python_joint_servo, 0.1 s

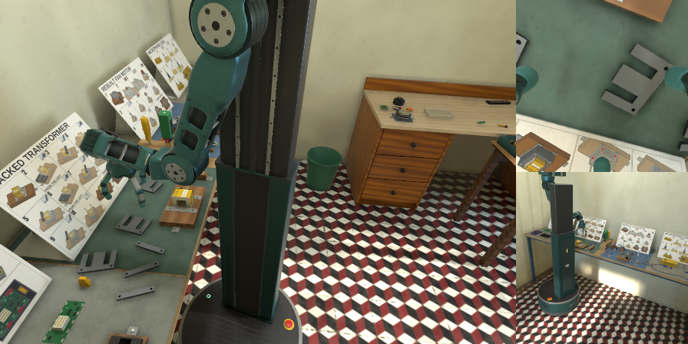R joints 90 15 80 -40 -92 -96, 7 -387 904, 0 0 -100, 100 5 0, 122, tips 0 -70 152, 60 34 152, -60 34 152. Torso joints 835. Base. Camera 578 211 1573, -76 -23 -61, -32 95 4
arm.servo_j([1.576, 0.254, 1.401, -0.700, -1.598, -1.670])
arm.gripper.move(0.122)
arm.move_thumb(0.000, -0.070, 0.152)
arm.move_index(0.060, 0.034, 0.152)
arm.move_middle(-0.060, 0.034, 0.152)
torso.move(0.835)
base.move(0.000, 0.000, 0.000)

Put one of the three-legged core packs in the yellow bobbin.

arm.servo_j([1.569, 0.243, 1.367, -0.699, -1.568, -1.636])
